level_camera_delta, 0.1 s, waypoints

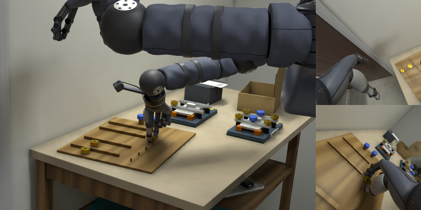R 14 555 1505, 0 100 0, 21 0 98, 25, tips 15 26 124, 23 66 126, 6 66 125, -10 40 66, -21 39 60. L -164 221 1255, 0 100 0, 95 0 -30, 96, tips 15 12 123, 21 -106 124, 4 -106 125, -13 -107 122, -28 -104 102. Base. Camera 578, 2 29 96, 100 -6 0

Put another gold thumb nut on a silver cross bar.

R500501500501501500490t500503500i500493500m500494500r500500499l500500500 L500500500 B500500500
